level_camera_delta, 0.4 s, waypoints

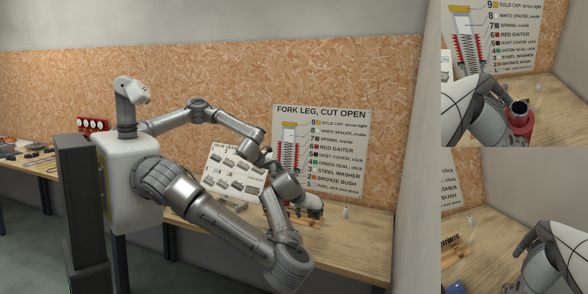R 340 568 1112, 3 86 50, 100 0 -6, 30, tips 13 19 134, 17 83 135, 7 47 80, -11 44 72. L 276 498 1275, 51 82 -28, -47 0 -88, 31, tips 13 -17 134, 18 -79 136, 7 -49 68, -11 -47 60. Base. Camera 741, 0 26 97, 100 0 0

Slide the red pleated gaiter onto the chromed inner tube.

R501499500500500500501t500500500i500500500m500500500r500500500 L499540501500500500484t498479496i502520495m500501501r500501500 B500500500
